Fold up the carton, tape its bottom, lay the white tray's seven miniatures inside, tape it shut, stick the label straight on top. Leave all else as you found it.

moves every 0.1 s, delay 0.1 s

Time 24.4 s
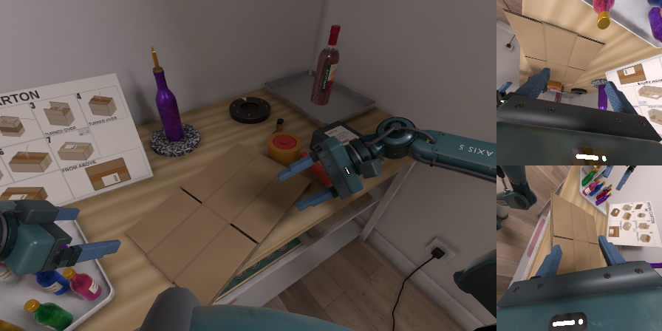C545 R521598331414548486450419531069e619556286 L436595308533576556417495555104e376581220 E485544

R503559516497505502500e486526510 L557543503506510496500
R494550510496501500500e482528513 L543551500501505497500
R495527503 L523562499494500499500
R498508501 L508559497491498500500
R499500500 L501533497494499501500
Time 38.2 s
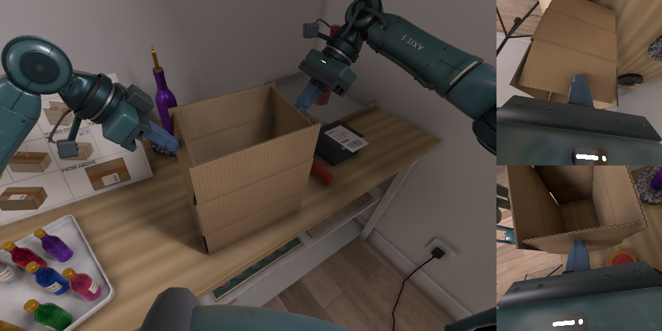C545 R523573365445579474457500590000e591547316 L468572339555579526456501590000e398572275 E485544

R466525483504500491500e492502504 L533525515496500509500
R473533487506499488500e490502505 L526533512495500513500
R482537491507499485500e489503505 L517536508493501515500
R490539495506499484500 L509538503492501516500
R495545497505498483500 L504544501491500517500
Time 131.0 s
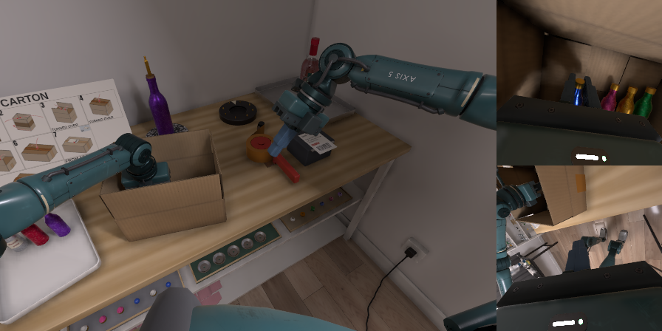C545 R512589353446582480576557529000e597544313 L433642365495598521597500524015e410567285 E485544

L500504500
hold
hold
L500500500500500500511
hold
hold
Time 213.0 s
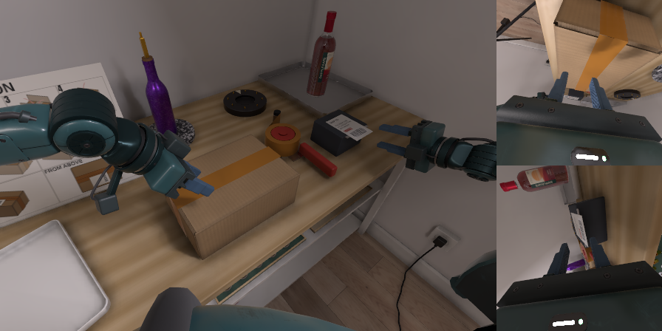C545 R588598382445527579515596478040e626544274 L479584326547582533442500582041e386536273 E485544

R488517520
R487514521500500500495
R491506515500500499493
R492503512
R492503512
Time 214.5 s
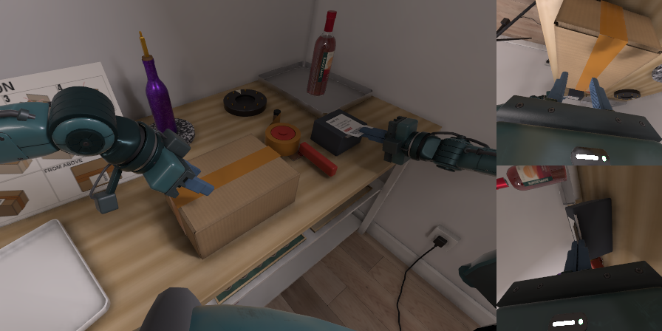C544 R580603393445527579516596478000e621553284 L479584326547582533442500582041e386536274 E485544

hold
R501499499
R501493499
R502485497
R504479496
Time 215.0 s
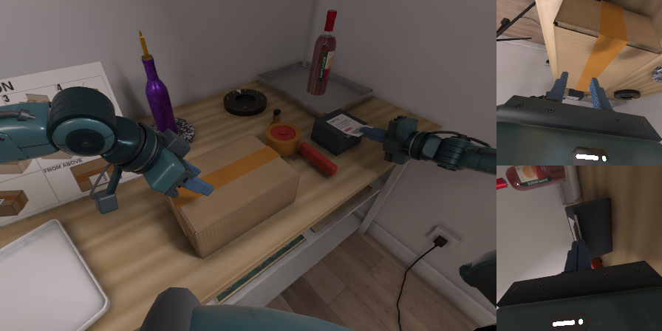C545 R580602393445527579516596478000e621552283 L479584325547582533442500582041e386536273 E485544

R504476495
R504473494
R505470493
R505468493
R505468493
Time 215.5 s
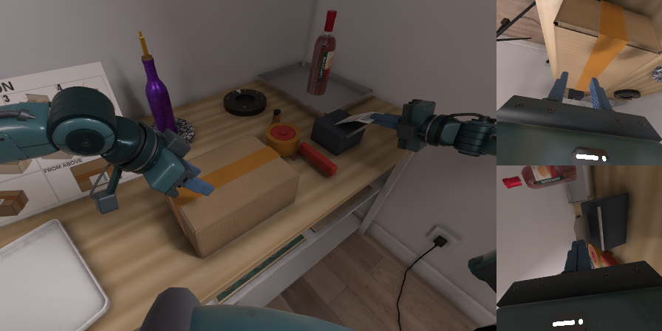C545 R582589390445528579516596478000e625545278 L479584326547582533442500582041e386536273 E485544

R504472494
R502483497
hold
hold
hold
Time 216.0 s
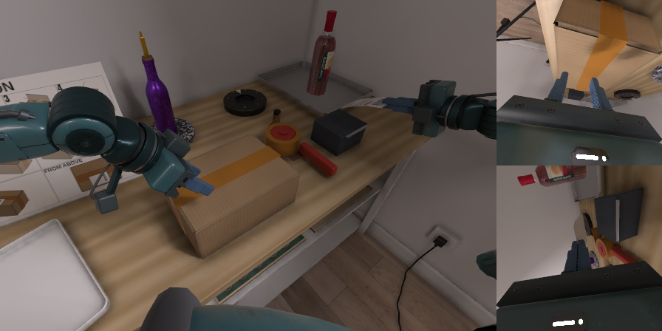C545 R584576387445528579516596477000e627541273 L479584326547582533442500582041e386536273 E485544

R483484490500489499500
R465471480499478498500
R455477475499475496500
R449488475499475496500
R446493476499474497500
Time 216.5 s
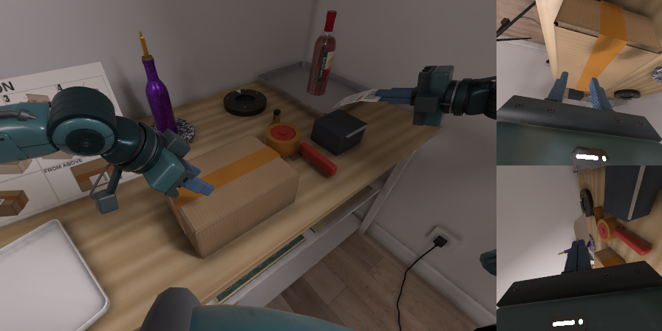C545 R574568382430529565523596481000e627541273 L479584326547582533442500582041e386536273 E485544

R445496475499474497500
R446498475499474497500
R447499475499474496500e485505531
R448501476499474496500e482506531
R448501475499475497500e478507534
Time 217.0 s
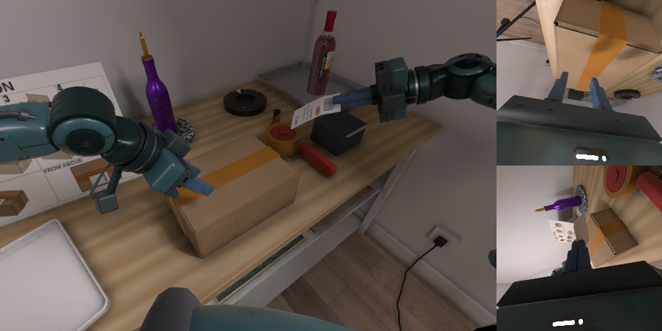C545 R542566367409537520537593496000e621545286 L479584326547582533442500582041e386536273 E485544

R450505474499475497500
R452505473499475497500
R453510470499474496500
R457514470500475496500
R459518468499475497500
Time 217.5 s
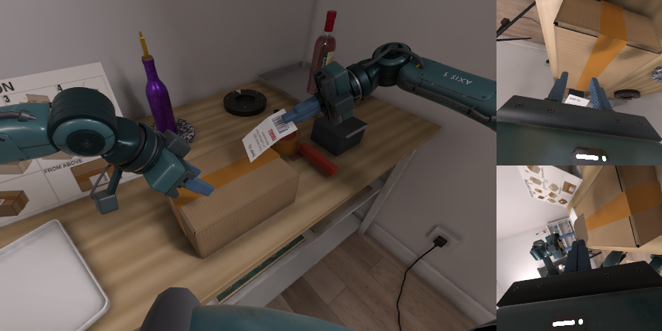C545 R514569352413544475541590515000e607549304 L479584326547582533442500582041e386536273 E485544

R463520468499476497500
R479512481499486498500
R494504494
R501500500500500500500
hold
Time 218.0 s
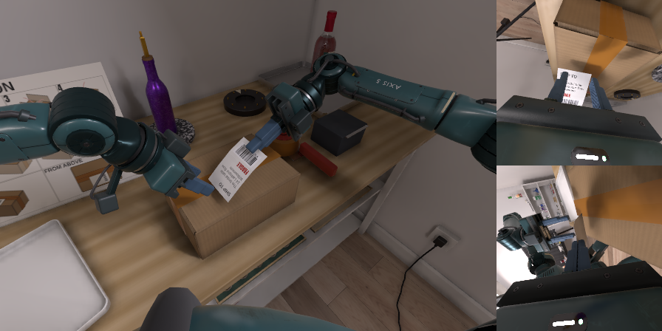C545 R500576339428547449538588527000e593553314 L479584326547582533442500582041e387536273 E485544

R500501501
R500510502500501500500 L502502501
R500520504 L505505502
R503523506500501500500 L506506502
R507522506 L505505502
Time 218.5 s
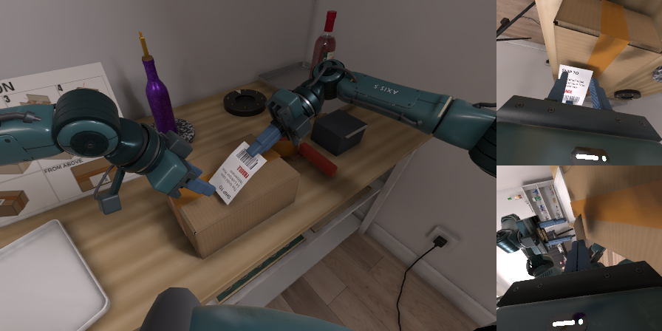C545 R500579340427547450539588526000e592555314 L479585326547582533442500582041e387537274 E485544

R507519505 L505505502
R505517503 L505505502
R503513502 L505505502
R502510501e500500500 L506507503
L512512508
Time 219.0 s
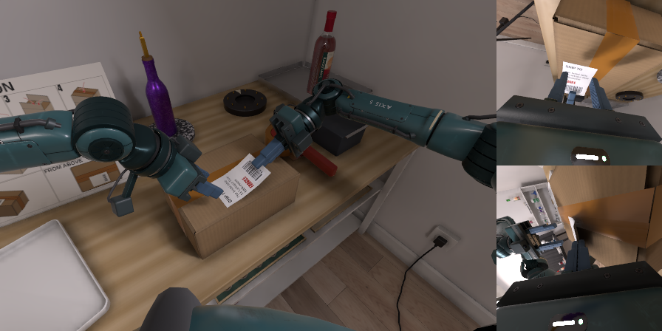C545 R502591343427547450539589526000e592558314 L483588327547582533442500582041e390538277 E485544

R501501501 L518516512
L513514509
L505509503
R500500500 L501505501
L501505501
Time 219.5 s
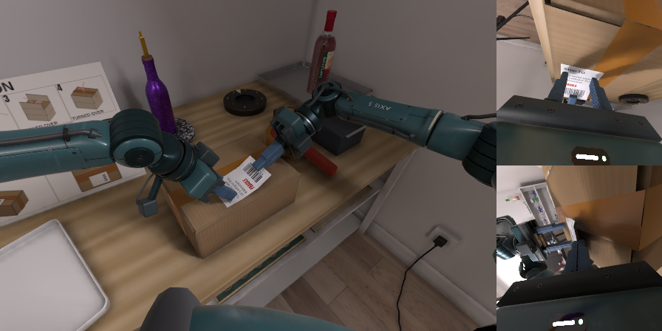C545 R503592343427547450539588526000e592558314 L489594331547582533442500582041e395542281 E485544

hold
L500502500500501500500
hold
L500501500
hold
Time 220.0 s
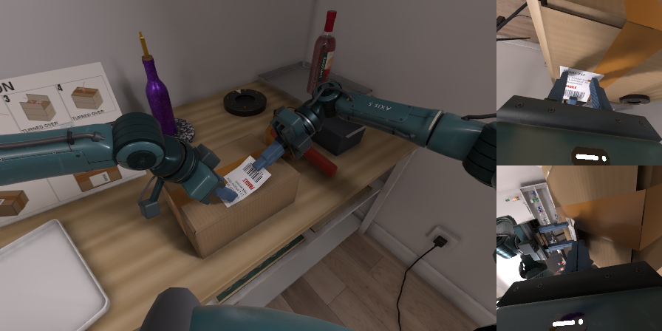C545 R503592343427547450539588526000e592558314 L489595331547582533443500582041e395543282 E485544

L499502501
R500500500500500500514 L499503502
hold
hold
hold
R502500501
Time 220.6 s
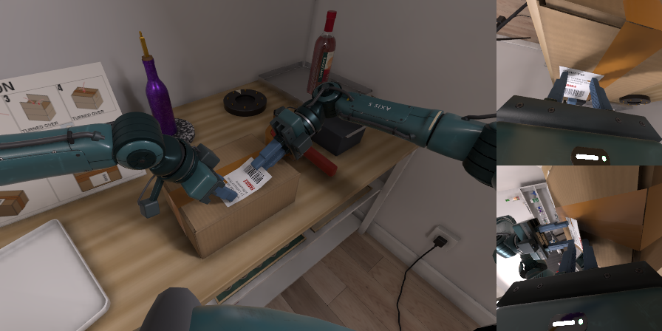C544 R503592343427547450539588526014e592558314 L489596332548582533443501582042e395543282 E485544

R507498505
R513496510
R515495512
R518496513500500500496
R529499519
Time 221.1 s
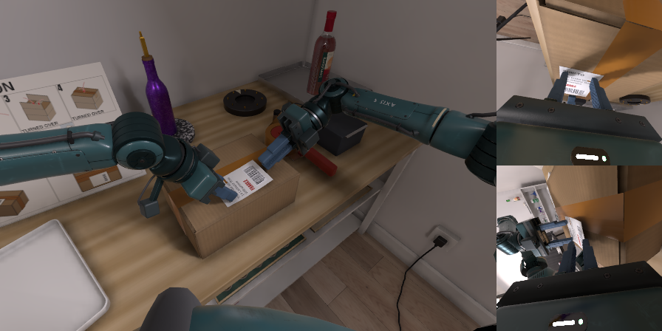C544 R507590346427547450539588526014e592557314 L489596332548582533443500582042e395543282 E485544

R538504524500499500495
R535513522
R524521515500499500495
R512525507
R500523499500499499500 L501503502
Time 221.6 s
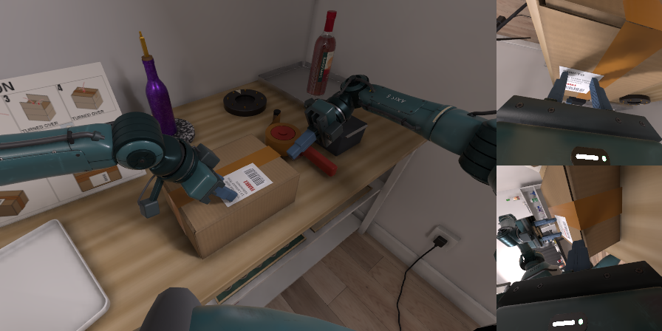C545 R524595357427547450538589527000e590558315 L489596332548582533443500582042e395543282 E485544

R494515496 L508503507e509497507
R493507495500500500500e501501499 L517503513
R495503496 L522503516
L523503517
R497502498 L523503517501499500500
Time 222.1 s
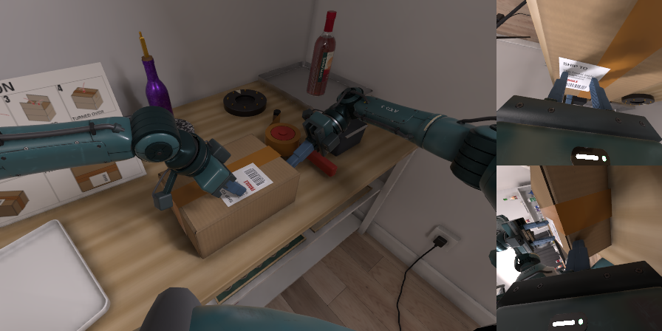C545 R523601356427547450538588527000e589560315 L494596336547582532443501582041e401542286 E485544

L523503517
L524503517
L520502515502499499480
L502495502
L481489488501499500472
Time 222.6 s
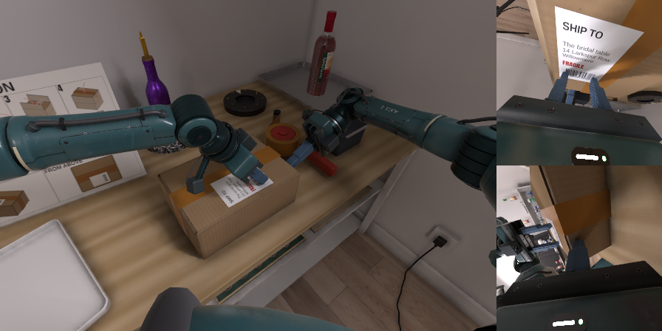C544 R523602356427547450538588527000e589560315 L506596343547582532443501582036e413543292 E485544

L467488479
L465496476500500500482
L469502478e468498480
L475505482e475497483
L485508489
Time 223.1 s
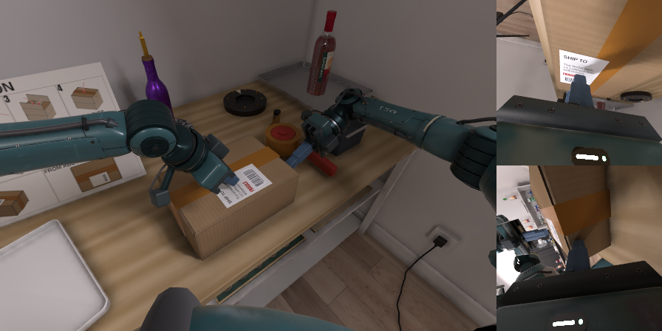C545 R522602355428547449538588527000e589560315 L493593335547582533442500582000e398541283 E485544

L495510496
L506508504
L514503510
L519503514
L520503514
